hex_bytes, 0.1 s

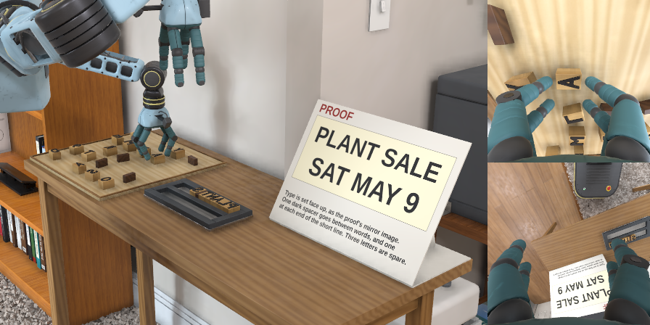R -112 310 1336, 0 100 0, -30 0 95, 112, tips 19 -66 131, 19 66 131, -19 66 131, -19 -66 131. L -251 700 2020, -4 100 6, -85 0 -53, 43, tips 19 30 131, 19 -30 131, -19 -29 131, -19 29 131. Base. Camera 736, 0 34 94, 100 0 0

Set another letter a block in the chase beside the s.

800800800800800800000800800800800800800800800800800800800800800800800800800AB87FF7C380080084380080083780C8007C980C800800800
